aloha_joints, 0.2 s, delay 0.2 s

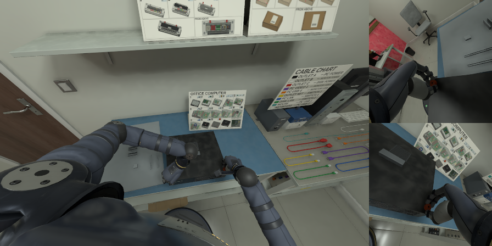R joints 3 20 -35 110 3 -66 25, 437 -92 107, 0 0 -100, 96 29 0, 11, tips 12 33 123, 24 59 125, 6 58 124, -10 41 58, -21 40 52. L joints 49 33 -94 104 75 -103 -138, 287 170 107, -1 -1 -100, 82 -57 0, 10, tips 20 -34 123, 24 -63 125, 5 -57 124, -9 -41 57, -22 -41 52. Torso joints 880. Base. Camera 122 26 788, 60 24 -76, 37 -93 0
[0.864, 0.573, -1.634, 1.819, 1.308, -1.790, -2.401, 0.11, 0.020, -0.034, 0.123, 0.024, -0.063, 0.125, 0.005, -0.057, 0.124, -0.009, -0.041, 0.057, -0.022, -0.041, 0.052, 0.046, 0.354, -0.619, 1.925, 0.059, -1.152, 0.435, 0.11, 0.012, 0.033, 0.123, 0.024, 0.059, 0.125, 0.006, 0.058, 0.124, -0.010, 0.041, 0.058, -0.021, 0.040, 0.052, 0.880, 0.000, 0.000, 0.000]

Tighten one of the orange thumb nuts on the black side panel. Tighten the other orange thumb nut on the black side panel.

[0.766, 0.702, -1.454, 1.798, 1.452, -1.613, -2.065, 0.19, 0.022, -0.031, 0.123, 0.024, -0.066, 0.125, 0.005, -0.061, 0.124, -0.009, -0.040, 0.058, -0.022, -0.041, 0.053, 0.256, 0.571, -0.772, 1.836, 0.659, -0.968, -0.127, 0.20, 0.012, 0.030, 0.123, 0.024, 0.063, 0.125, 0.006, 0.062, 0.124, -0.009, 0.040, 0.058, -0.021, 0.040, 0.053, 0.881, 0.000, 0.000, 0.001]
